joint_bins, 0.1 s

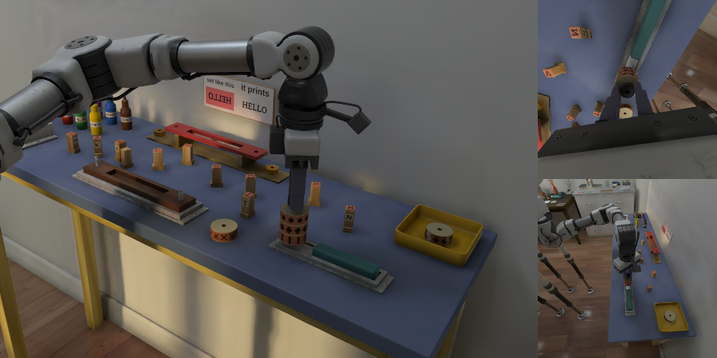R joints -29 100 78 100 78 99 -26, 702 -187 95, 0 -1 -100, -73 -68 1, 24. Torso joints 521. Camera 135 -619 475, 68 59 -44, 67 -74 5

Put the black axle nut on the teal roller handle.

128 132 131 127 125 125 169 50 128
